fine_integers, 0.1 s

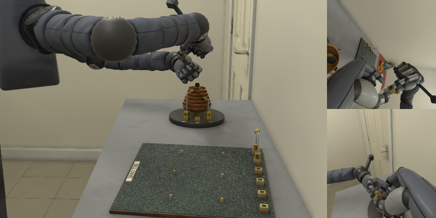R 472 -236 242, -9 72 -69, 93 30 19, 2, tips 15 34 124, 16 58 125, 6 45 63, -10 43 55, -22 42 51. L 494 -208 217, -65 -61 46, -36 78 52, 11, tips 15 -28 124, 15 -65 126, 6 -43 74, -10 -40 67, -21 -39 59. Base. Camera -248 -1460 491, 45 85 -29, 88 -47 0
47166,-23576,24223,-13842,-20757,-8038,240,1533,3432,12410,1582,5806,12511,639,4539,6283,-1018,4345,5546,-2209,4188,5108,49359,-20765,21708,6962,-8488,1167,1124,1471,-2810,12406,1542,-6521,12555,583,-4346,7418,-1017,-4017,6651,-2115,-3929,5917,0,0,0

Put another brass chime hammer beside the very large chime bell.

47153,-23607,24233,-13843,-20757,-8041,0,1698,4839,11958,1781,4526,12056,634,4536,6267,-1031,4374,5515,-2168,4191,5127,47954,-22194,22676,7037,-8534,1148,1157,1491,-2859,12413,1527,-6504,12549,570,-4353,7435,-1031,-4012,6607,-2074,-3931,5933,1,0,-1
